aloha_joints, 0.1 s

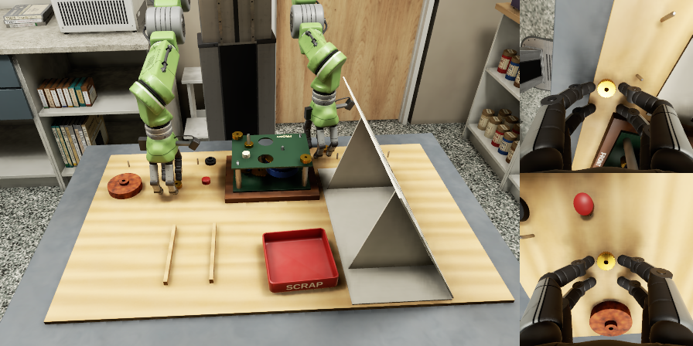R joints 5 0 66 23 35 -109 41, 551 -236 24, -1 0 -100, 98 -18 -1, 32, tips 18 -24 147, 18 24 147, -18 24 146, -18 -24 146. L joints -4 -25 70 53 41 -120 -125, 459 172 24, -1 0 -100, 99 17 -1, 32, tips 19 24 147, 18 -24 147, -18 -24 147, -18 24 147. Torso joints 795. Base. Camera 1405 -113 698, -78 10 -61, 14 99 -2
[-0.064, -0.444, 1.217, 0.924, 0.721, -2.099, -2.190, 0.25, 0.019, 0.024, 0.147, 0.018, -0.024, 0.147, -0.018, -0.024, 0.147, -0.018, 0.024, 0.147, 0.082, -0.008, 1.159, 0.406, 0.610, -1.896, 0.707, 0.26, 0.018, -0.024, 0.147, 0.018, 0.024, 0.147, -0.018, 0.024, 0.146, -0.018, -0.024, 0.146, 0.795, 0.000, 0.000, 0.000]

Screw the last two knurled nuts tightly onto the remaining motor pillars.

[-0.064, -0.445, 1.217, 0.925, 0.720, -2.099, -2.190, 0.27, 0.019, 0.025, 0.147, 0.018, -0.025, 0.146, -0.018, -0.025, 0.147, -0.018, 0.024, 0.147, 0.083, -0.006, 1.155, 0.407, 0.608, -1.892, 0.705, 0.26, 0.018, -0.025, 0.147, 0.018, 0.024, 0.147, -0.018, 0.025, 0.146, -0.018, -0.025, 0.146, 0.795, 0.000, 0.000, 0.000]
